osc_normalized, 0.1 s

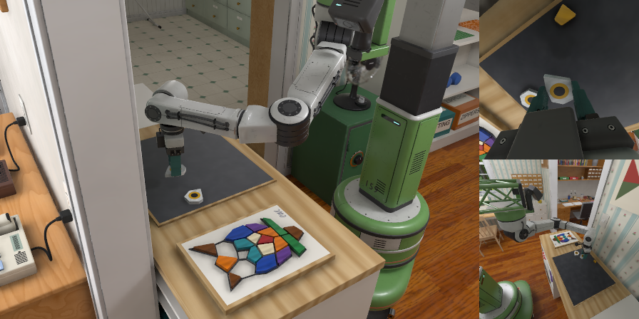R 820 -90 73, 0 0 -100, -32 -95 0, 45. Base. Camera 1259 920 818, -46 -70 -55, -84 54 3

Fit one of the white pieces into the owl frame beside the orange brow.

[0.013, 0.172, 0.001, 0.005, 0.001, 0.208, 0.17, 0.000, 0.000, 0.000]
